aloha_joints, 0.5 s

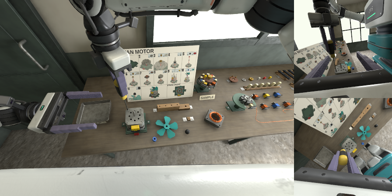R joints 111 -3 -97 80 -68 86 -45, 401 89 1058, 1 -1 -100, -80 -60 0, 28. L joints 65 88 -99 115 0 57 -123, 329 174 1038, 8 -100 -5, -100 -8 0, 112. Torso joints 395. Base. Head -1 54. Camera 143 -1 1354, 59 -1 -81, -2 -100 0
[1.143, 1.532, -1.720, 2.006, 0.007, 1.000, -2.152, 0.88, 1.944, -0.060, -1.689, 1.404, -1.190, 1.509, -0.783, 0.22, 0.395, 0.000, 0.000, 0.000, -0.017, 0.942]

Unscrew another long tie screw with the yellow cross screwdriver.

[1.144, 1.533, -1.719, 2.007, 0.007, 1.000, -2.149, 0.88, 1.856, -0.054, -1.596, 1.399, -1.286, 1.582, -1.921, 0.00, 0.394, 0.000, 0.000, 0.000, -0.017, 0.941]
